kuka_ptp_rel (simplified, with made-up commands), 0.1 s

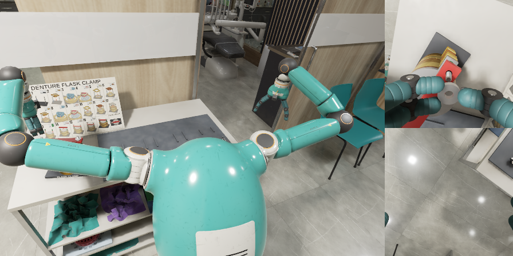R joints 131 118 -71 118 120 -114 -13, 324 -412 262, 0 0 -100, 67 74 0, 126, tips 0 -75 146, 12 74 147, -12 74 147. L joints 95 120 -60 81 -71 104 15, 363 615 227, 0 0 -100, 91 42 0, 14, tips 0 17 130, 12 -12 130, -12 -15 131. Torso joints 388. Base. Camera -423 205 810, 76 -23 -61, -23 -97 8

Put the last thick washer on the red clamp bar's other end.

L: PTP_REL {A1 -0.25, A2 0.29, A3 -0.54, A4 0.53, A5 0.32, A6 -0.81, A7 0.05}
L: GRIP(0.0)
